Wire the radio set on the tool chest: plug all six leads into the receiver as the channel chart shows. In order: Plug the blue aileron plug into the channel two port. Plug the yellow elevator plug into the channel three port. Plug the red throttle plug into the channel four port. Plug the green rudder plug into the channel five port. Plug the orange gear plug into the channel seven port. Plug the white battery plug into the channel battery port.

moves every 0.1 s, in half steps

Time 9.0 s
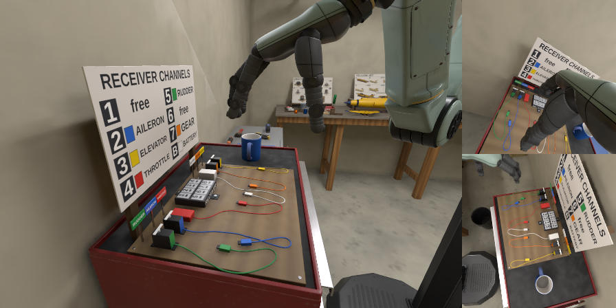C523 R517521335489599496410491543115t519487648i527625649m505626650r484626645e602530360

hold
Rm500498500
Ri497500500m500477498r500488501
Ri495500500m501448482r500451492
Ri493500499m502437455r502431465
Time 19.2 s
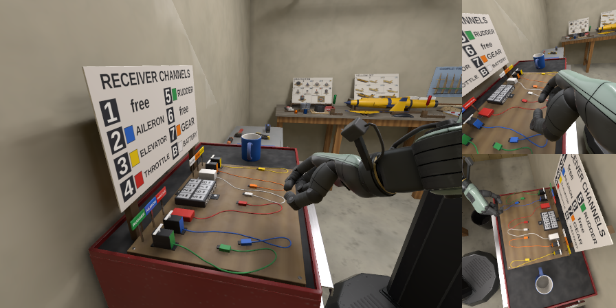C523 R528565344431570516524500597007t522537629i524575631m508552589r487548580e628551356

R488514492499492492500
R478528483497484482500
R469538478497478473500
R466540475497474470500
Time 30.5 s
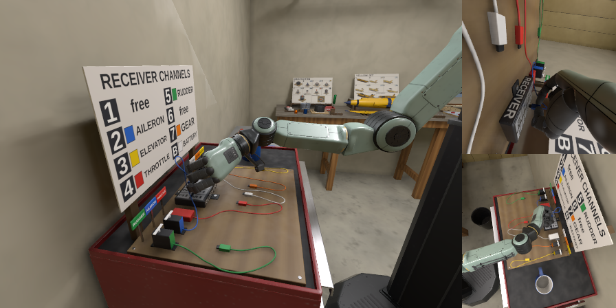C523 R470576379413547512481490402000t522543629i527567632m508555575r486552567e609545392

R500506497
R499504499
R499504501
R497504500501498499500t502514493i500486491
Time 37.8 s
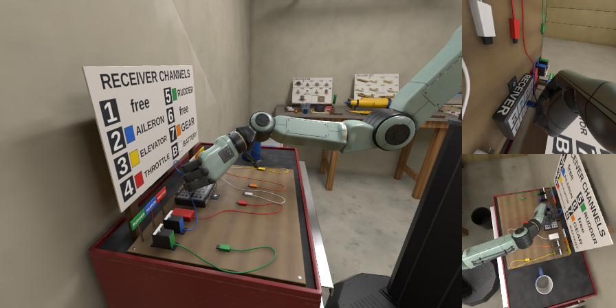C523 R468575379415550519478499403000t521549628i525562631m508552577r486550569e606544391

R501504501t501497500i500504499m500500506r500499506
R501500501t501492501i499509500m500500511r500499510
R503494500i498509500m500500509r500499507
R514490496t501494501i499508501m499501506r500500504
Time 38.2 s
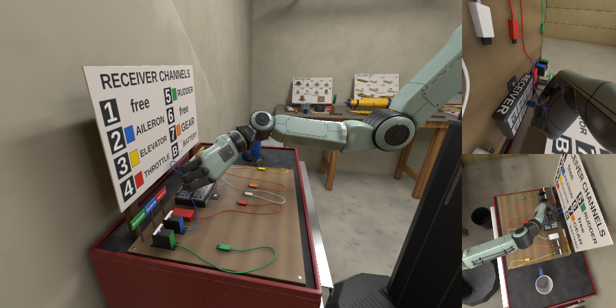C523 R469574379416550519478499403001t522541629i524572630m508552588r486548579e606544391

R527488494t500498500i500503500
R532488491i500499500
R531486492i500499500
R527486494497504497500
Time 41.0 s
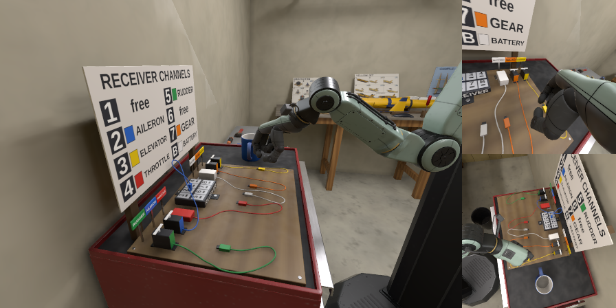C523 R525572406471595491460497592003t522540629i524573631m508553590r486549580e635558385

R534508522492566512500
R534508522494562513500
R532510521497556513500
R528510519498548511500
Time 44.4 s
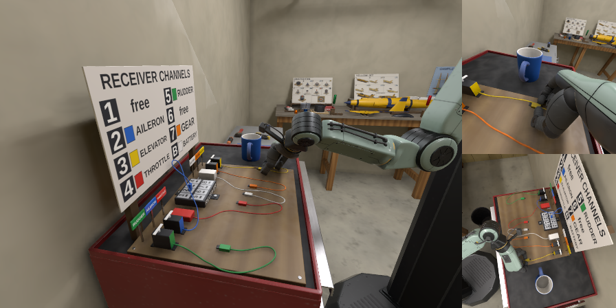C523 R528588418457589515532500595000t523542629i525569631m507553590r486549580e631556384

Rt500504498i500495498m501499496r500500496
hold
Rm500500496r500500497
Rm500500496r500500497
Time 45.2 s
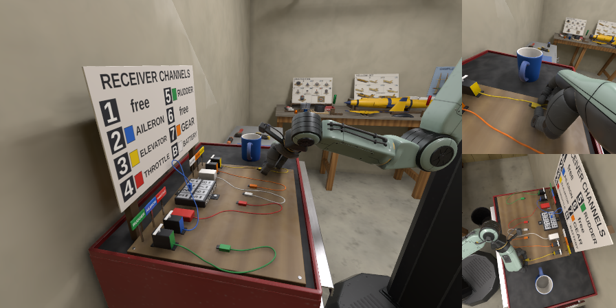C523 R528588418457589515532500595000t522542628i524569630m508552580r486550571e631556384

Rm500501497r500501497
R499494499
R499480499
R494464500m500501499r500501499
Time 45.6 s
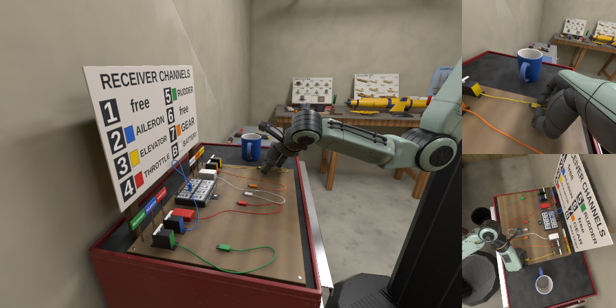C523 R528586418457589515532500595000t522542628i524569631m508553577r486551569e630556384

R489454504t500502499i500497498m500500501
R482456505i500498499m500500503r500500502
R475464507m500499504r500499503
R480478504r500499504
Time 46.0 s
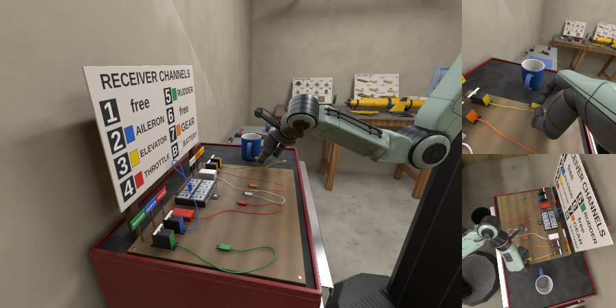C523 R524577419457589514532500595000t522542628i524569631m508553579r486551570e625554384

hold
hold
Rm500500502r500499501
hold
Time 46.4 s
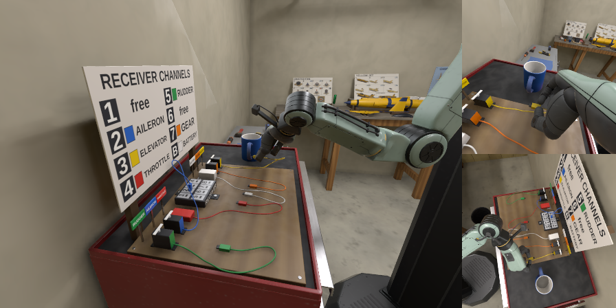C523 R523576419457589515532500595000t522542628i524569631m508553581r486550573e623554384

hold
hold
R499502501
hold
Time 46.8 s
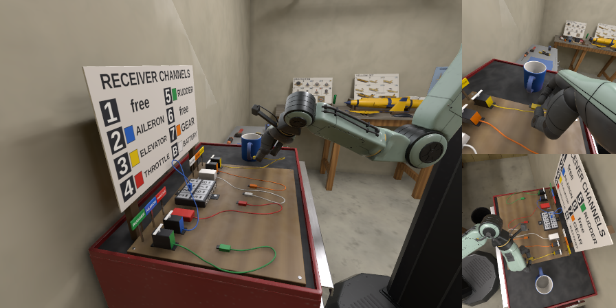C523 R523577419457589515532500595000t522542628i524569631m508553582r486549573e624554384

hold
hold
R482486487
R466472472500498500500
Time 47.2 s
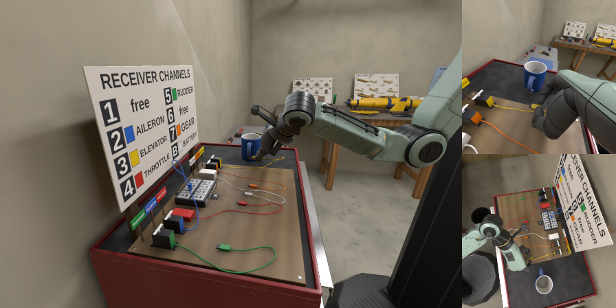C523 R522575419457589515532500595000t522542628i524569631m508553582r486549573e622553383

R464474471500492497500
R470482476498482493500
R475484483498470490500
R481488488498458487500
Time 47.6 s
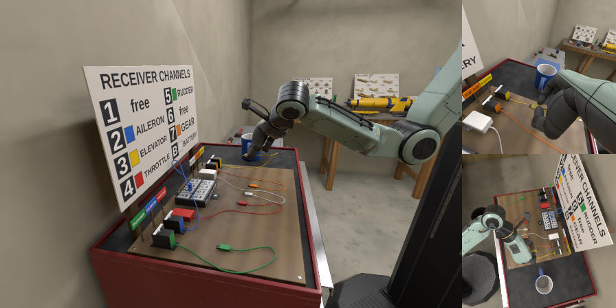C523 R515571413460591508519499598000t522542628i524569631m508553582r486549573e616550382

R479490487498446485500
R475490486499436486500t501503499i501497498m500500499r500500499
R475492486503432487500i501496498m500500498r500501498
R476494484506430490500t501504499m500501497
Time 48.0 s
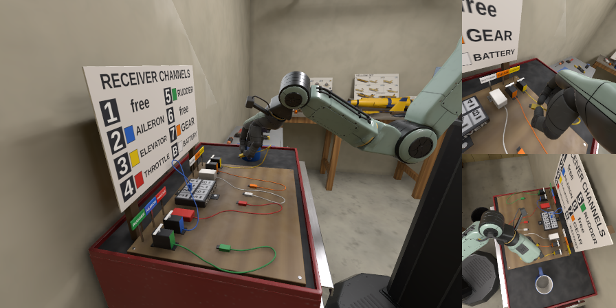C523 R510569409471595492473499596000t522542628i525568631m508553581r486550572e617551385

R476496484508430491500m500501497r500501497
R476496484510430495500t500505498i500495498m500501497r500501497
R476496484514430499500m500500497
R478498483517430502500t501506497i501495497m500500498r500501498
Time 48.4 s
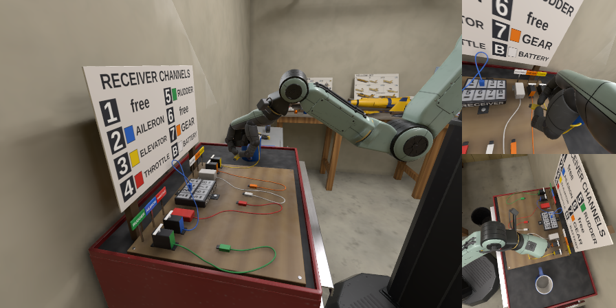C523 R505568405482598488427495568000t522543629i524568631m508554577r486551569e618551389

R479498481519430506500
R479498481522432509500
R478498483523436510500
R476498482525438514500
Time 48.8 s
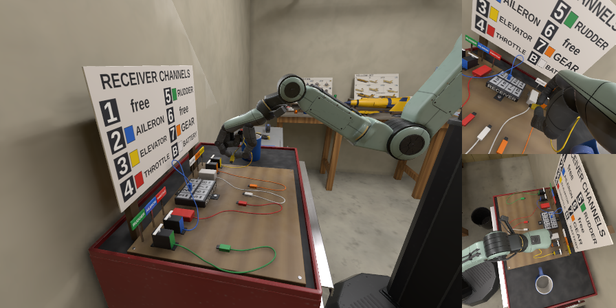C523 R500568402482598496404483521000t522543629i524568631m508554576r486552567e618551391

R478498480528440517500
R479500479529442518500
R478500480531444519500
R478500480531448522500
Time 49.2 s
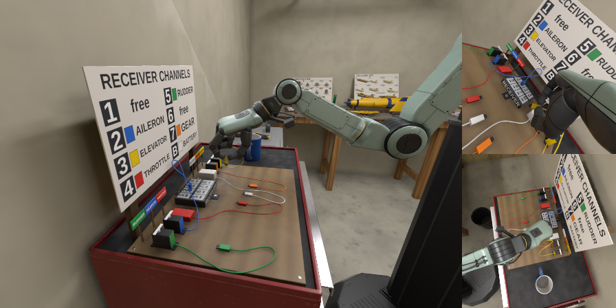C523 R494567398469595508408472472000t522543629i524568631m508554576r486552567e618551393

R477502477533450523500
R477502477534452525500
R476502476536454526500
R476504476536456526500
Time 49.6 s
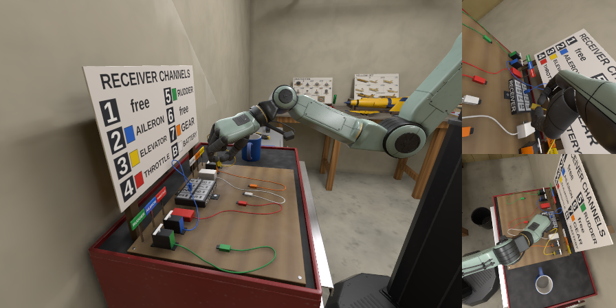C523 R488567393447583517431470434000t523543629i524568631m508554576r486552567e618551393

R476504476534458528500
R476504476533462529500
R475506478532466531500
R475508478529470528500
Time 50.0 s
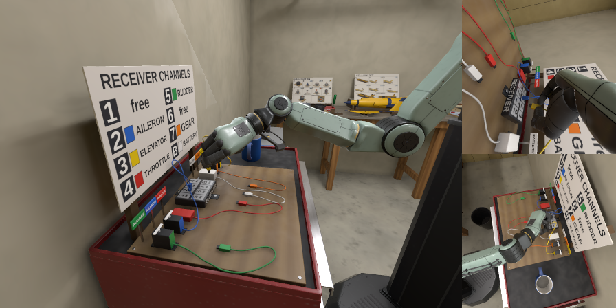C523 R481567388426564518460479411000t523543629i524568631m508554576r486552567e617550393

R478510480524476524500
R482514487518482519500
R487518491512488513500
R491524495508494509500t500504498i501496499
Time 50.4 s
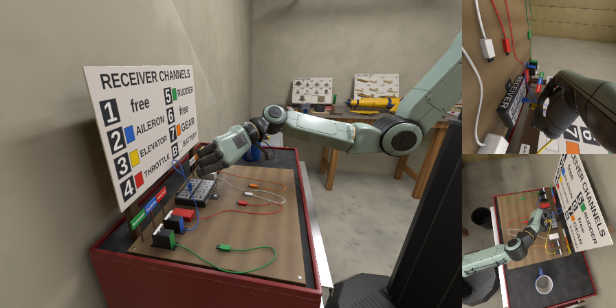C523 R477569384415550515476488404000t523543629i524568631m508554576r486552567e615549393

R493526499t500503499i500497499m500500501r500499502
R496524499501498501500m500499503r500499503
R497518500m500499504r500499503
Rr500499503
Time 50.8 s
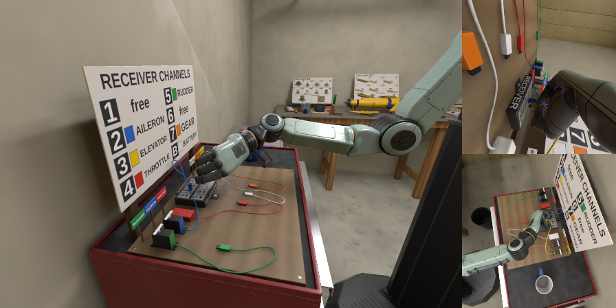C523 R475575384413548514478489403000t522542629i524568631m508553579r486551570e614549393

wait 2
R500500500
hold
Rm500500501
R497500500t500505498i501495498m500500502r500500501
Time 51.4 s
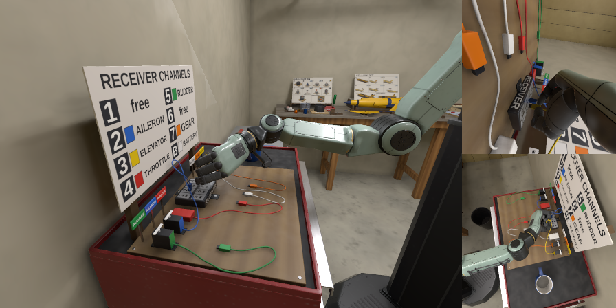C523 R475575384413548514478489403000t522542629i524568631m508553581r486550572e614549393

R494504500t501509496i502492496m500500501r500500499
R492506501t501511495i502489494m500501498r500501498
R489504501m500500496r500501497
R487502502r500501497
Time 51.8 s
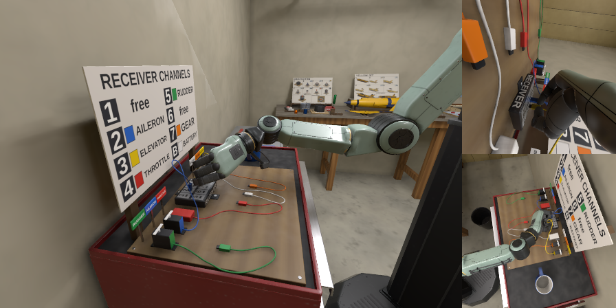C523 R473576384413548514478489403000t522543629i524568631m508553579r486551570e612548393

R489502504t501512494m500501497
R492500503r500501498
hold
hold
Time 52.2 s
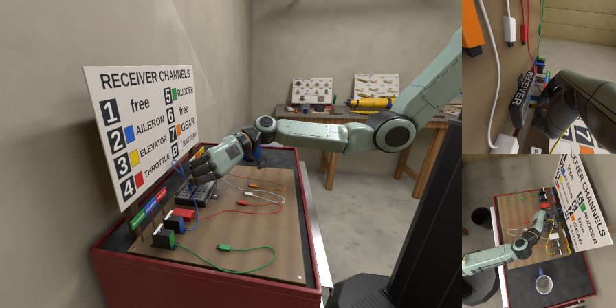C523 R472576385413548514478489403000t522543629i524568631m508554576r486552567e610546394

hold
hold
R500502500
R501504501
R501504501
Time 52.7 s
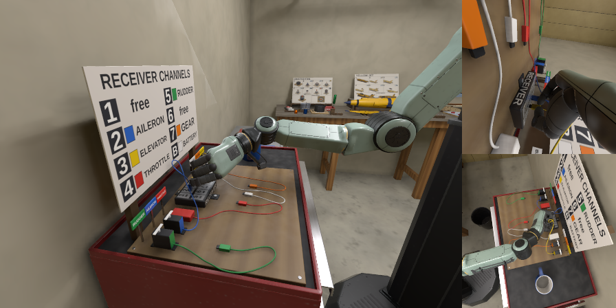C523 R472576385413548514478489403000t522543629i524568631m508554576r486552567e610546394

R500504500
R499504499503498500500
R499504499506498500500t502513494i502488493m500500499
R497504497510500498500t503515492i503486491
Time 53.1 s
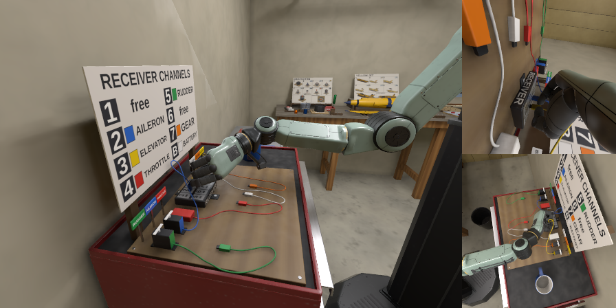C523 R472577385413547515479492403000t521543629i524568631m508554576r486552567e610546394

R498506496510500498500t503517491i504484490
R500506497507500498500t503519489i504482488
R500508497504498498500t504521488i505480487
R500508500497498500500t504523486i505478485
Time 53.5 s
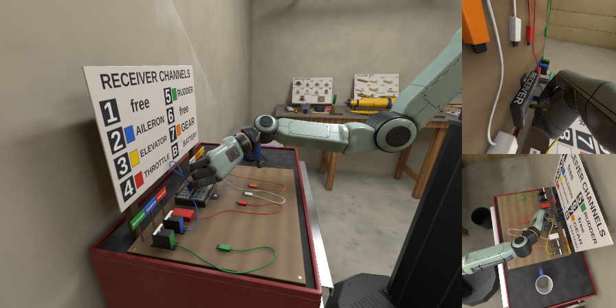C523 R472577384413547517479496402000t521543629i524568631m508554576r486552567e610546393

R501510501490500502500
R502510504485500502500
R502512507482498503500
R502512504485498502500
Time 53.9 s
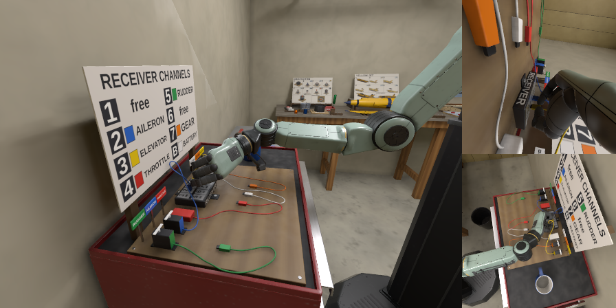C523 R472577385412547511480485403000t521543629i524569632m508554576r486552567e610546395

R500512503489500501500
R500514500497500500500
R500514497507498498500
R498514496515498495500
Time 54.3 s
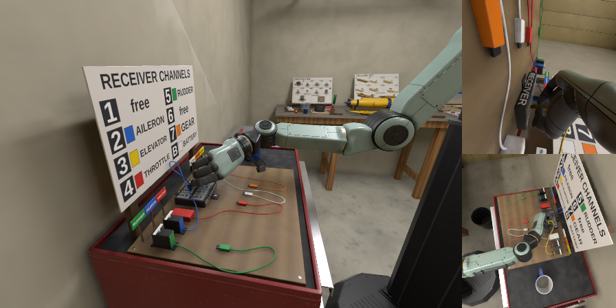C523 R472578385412547510481485403000t520543629i524569632m508554576r486552567e610546395

R497514495519500493500
R500516494518500495500
R498516496513498498500
R499512499501498499500
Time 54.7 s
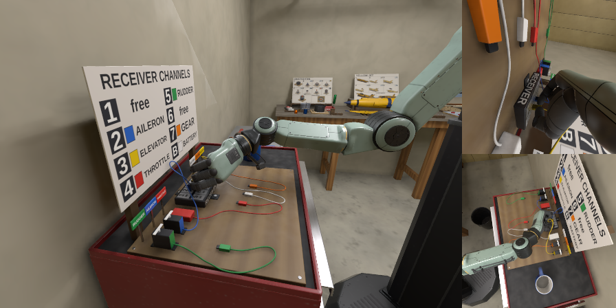C523 R472578384413547515481496402000t520543629i524568632m508554576r486552567e609546394

R501514501493498499500
R502514504485500502500
R500516506482500503500
R500516506486498501500
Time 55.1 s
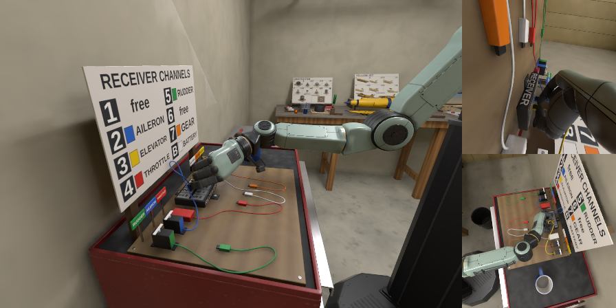C523 R472579385412547509482485403000t519544629i524569632m508554576r486552567e609546395

R500514503492498501500
R500514500501500499500
R500514497511500496500
R500514497511500496500
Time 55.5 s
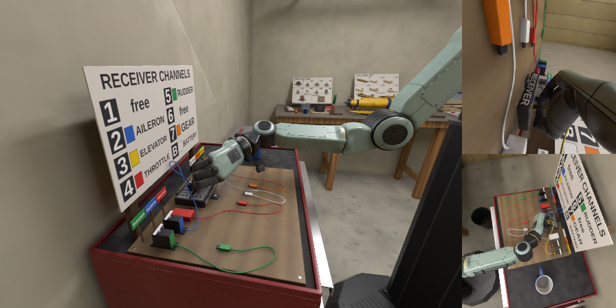C523 R472579385412547510482488402000t519544629i524569632m508554576r486552567e609545395

R499514499
hold
hold
R500512500t506521488i504480486m500500501r500499501
R500510500t505512494i502489493m500499506r500498505
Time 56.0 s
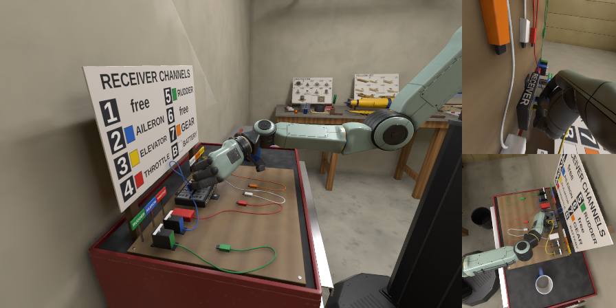C523 R472579385412547511482489402000t519544629i525569632m508554576r486552568e609546395

R499508499t504501499i500499498m500498512r500499506
R499506499t503497500i499504499m500500509r500497509
R499502499t503497500r500498508
R500494497t502497500m499500503
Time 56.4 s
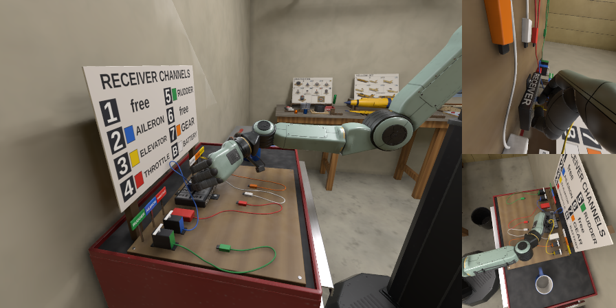C523 R472580385413548511482489402002t522542629i524572631m508553586r487548578e609546395

R501486499503500500500t500499500m499500502
R501480499505502497500m500500502
R499478499510504495500m500500501
R496478499511506496500
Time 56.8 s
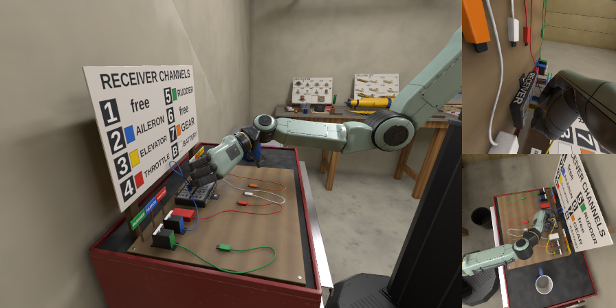C523 R472576385414549514480494402003t522540629i524573631m508553589r486548580e609546394

R490484502510504495500
R486490504507504495500
R490494502504502498500
R497498500
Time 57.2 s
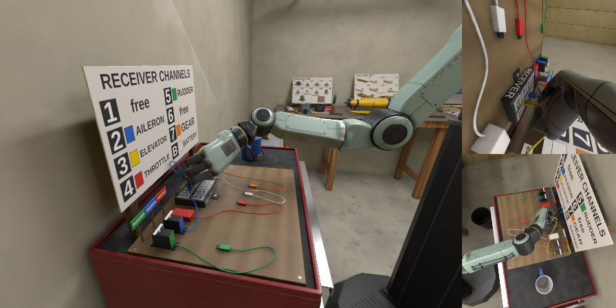C523 R469573385416550519478500403003t522540629i524573631m508553589r486548580e607544393

R500500500
hold
Rt500502500i500498500
Rt500505500i501495500
R500502500
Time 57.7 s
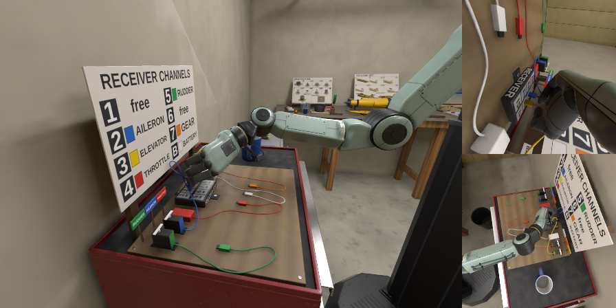C523 R469573385415550519478500403000t522543629i524571631m508553589r486548580e607544393

Rt500504500i501495500
Rt500503500i500495500
Rt500503500i500495500
Rt500504500i500495499
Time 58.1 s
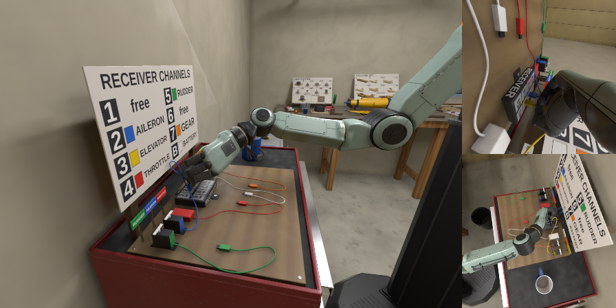C523 R469574385415550519478500403000t522547629i525565631m508553589r486548580e607544393

R500504500t500504500i501495499
R501508499t500505499i501495498
R501510499t501502498i501497498
R501512499t501505497i501494497m500500498r500500498
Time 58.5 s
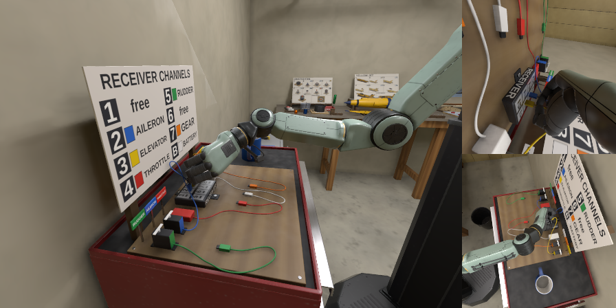C523 R470574385415550519478499403000t522548630i525564632m508553589r486548580e607544393

R500514500t502508495i502492495m500500496r500500496
R500516500
R503518500i501492496m500500496r500500496
R503520500m500500496r500500497
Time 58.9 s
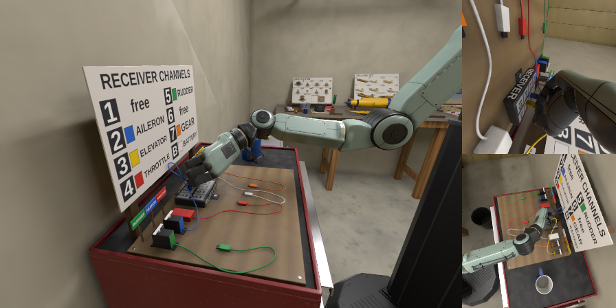C523 R469575385415549519478499403000t522549629i526563630m508553585r487548575e607544393

Rm500500496r500500497
Rm500500496r500501497
Rt502506497i501494497m500500496r500501497
Rt502504498i501496498r500501498
